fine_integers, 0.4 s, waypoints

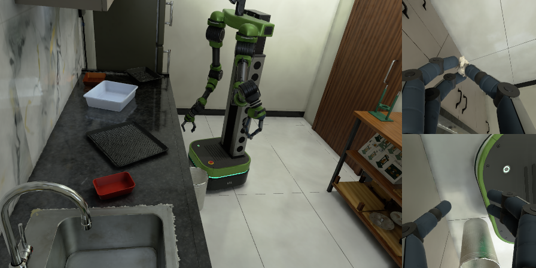R 260 -151 425, 0 0 -100, -96 26 0, 50, tips 0 -34 145, 12 33 147, -12 33 146. L 354 839 971, 15 17 -97, -74 68 0, 2, tips 0 3 146, 12 -23 146, -12 -10 149. Base. Camera 1196 1914 1709, -40 -77 -50, -91 40 11
26041,-15073,42539,-19048,24931,44,4992,0,-3403,14528,1152,3302,14657,-1151,3295,14641,35371,83877,97099,-11752,26832,1374,211,0,297,14556,1152,-2288,14580,-1152,-959,14938,0,0,0

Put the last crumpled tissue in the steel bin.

26025,-15046,42571,-19046,24929,7,5032,0,-3420,14494,1152,3267,14628,-1152,3338,14610,35291,83891,97107,-11754,26826,1342,0,0,-291,14291,1152,-2268,14570,-1151,244,14455,2322,-5892,-4
